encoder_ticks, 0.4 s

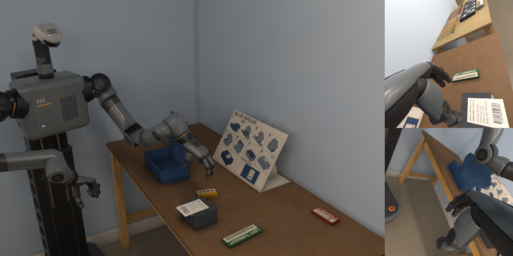R joints 42 62 -66 127 85 -48 -52, 393 -37 921, 13 11 -98, -37 93 6, 61, tips 17 8 123, 27 85 124, 6 85 125, -13 40 67. L joints 32 18 -4 89 0 -85 32, 678 313 1029, 3 2 -100, -92 -39 -3, 70, tips 17 -4 123, 27 -89 125, 6 -90 124, -13 -41 66. Torso joints 742. Base. Camera 1662 -561 1759, -70 60 -38, 66 75 -2
2521,2748,1302,3496,3020,1506,1452,61,17,8,123,27,85,124,6,85,125,-13,40,67,2408,2250,2004,3055,2048,1080,2415,70,17,-4,123,27,-89,125,6,-90,124,-13,-41,66,742,0,0,2048

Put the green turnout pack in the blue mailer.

2525,2743,1303,3486,3033,1500,1439,61,17,8,123,27,85,124,6,85,125,-13,40,67,2411,2250,2004,3047,2049,1084,2415,70,17,-4,123,28,-90,125,6,-90,124,-13,-41,66,742,7,0,2043
